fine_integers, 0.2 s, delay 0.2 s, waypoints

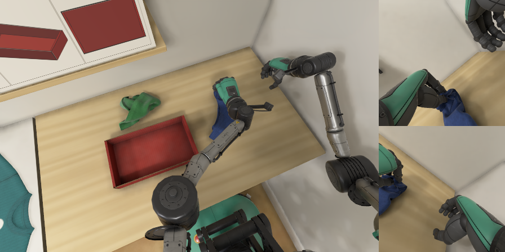R 587 -360 85, -3 0 -100, 100 -7 -3, 42, tips 15 19 124, 21 75 126, 4 76 125, -13 76 121, -28 77 109. L 637 -192 56, 51 -8 -85, -84 14 -52, 0, tips 13 -38 126, 20 -51 126, 4 -52 127, -13 -47 121, -28 -49 109. Base. Camera 300 103 676, 35 -14 -93, -38 -93 0
58657,-36006,8453,-22815,-21351,389,4186,1480,1852,12399,2120,7517,12566,384,7559,12506,-1282,7627,12119,-2769,7745,10914,63709,-19249,5567,-17593,20804,-5759,0,1259,-3753,12561,1972,-5142,12584,386,-5247,12661,-1279,-4685,12121,-2762,-4904,10897,0,0,0

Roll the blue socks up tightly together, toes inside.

58663,-35940,8545,-22840,-21405,422,4217,1471,1870,12397,2120,7622,12522,381,7614,12527,-1286,7632,12115,-2762,7751,10911,62076,-19015,4967,-16808,20180,-6950,0,1755,-6656,11420,1944,-3431,11897,449,-4487,12240,-1274,-4663,12110,-2751,-4985,10872,-1,-50,-1
